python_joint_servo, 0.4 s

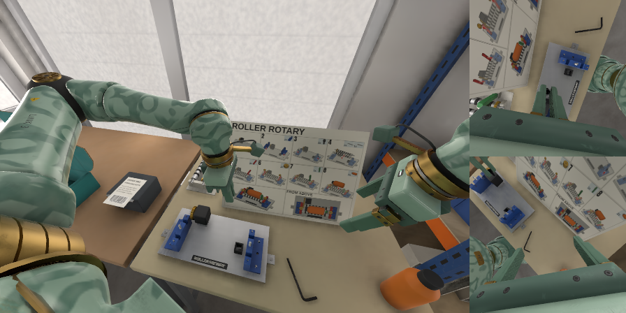R joints 84 30 -59 113 -133 117 -40, 447 -58 223, 9 35 -93, 98 -21 1, 98. L joints 118 60 -108 133 -109 87 -24, 377 206 158, 6 -16 -99, -93 -36 0, 9. Torso joints 316. Base. Head 32 39. Camera 148 46 513, 66 42 -63, 53 -85 0
right.servo_j([1.461, 0.532, -1.028, 1.964, -2.316, 2.041, -0.690])
right.gripper.move(0.098)
left.servo_j([2.055, 1.052, -1.891, 2.316, -1.901, 1.511, -0.412])
left.gripper.move(0.009)
torso.move(0.316)
base.move(0.000, 0.000, 0.000)
head.move(0.562, 0.676)

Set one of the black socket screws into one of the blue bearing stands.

right.servo_j([1.461, 0.531, -1.028, 1.964, -2.316, 2.041, -0.689])
left.servo_j([1.887, 0.700, -1.872, 2.307, -2.047, 1.379, 0.000])
left.gripper.move(0.000)
